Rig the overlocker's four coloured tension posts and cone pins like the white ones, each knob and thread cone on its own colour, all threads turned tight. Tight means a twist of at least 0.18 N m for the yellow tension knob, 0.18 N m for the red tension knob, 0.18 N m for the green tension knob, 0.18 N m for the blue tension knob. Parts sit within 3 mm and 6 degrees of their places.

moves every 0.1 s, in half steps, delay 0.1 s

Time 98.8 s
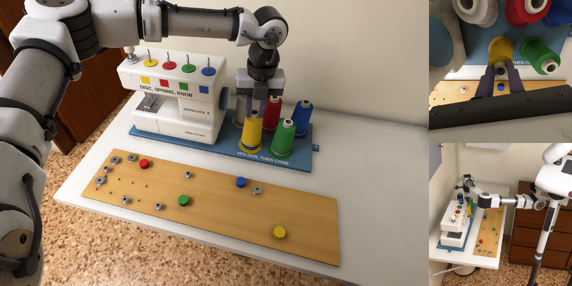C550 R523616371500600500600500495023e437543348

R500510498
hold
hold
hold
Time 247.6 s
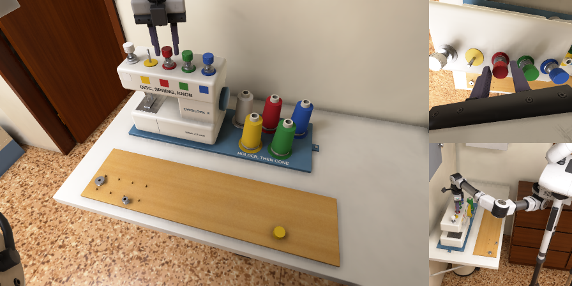C550 R466580391500600500598500520035e400531331

R500500500500378500500
R500500500500378500500e501480494
R500500500500376500500
R500500500500376500500e503476494
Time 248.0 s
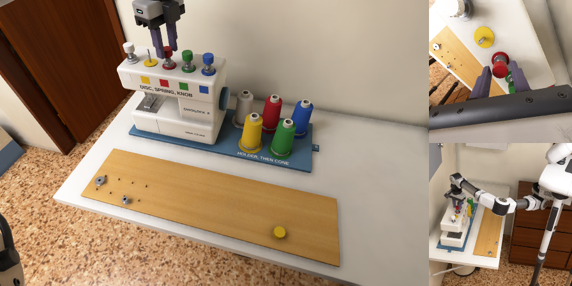C550 R466580391499600500540500592035e401527330

R500500500500384500493
R500500500502422500500
R500500500502464500500
R500500500500492500493
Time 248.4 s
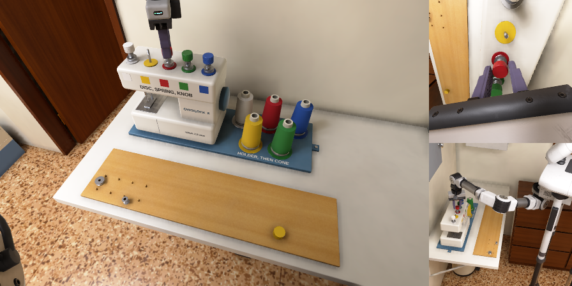C550 R466580391500600500485500599028e401524329

hold
R500500500500502500493
hold
R500500500500500500493
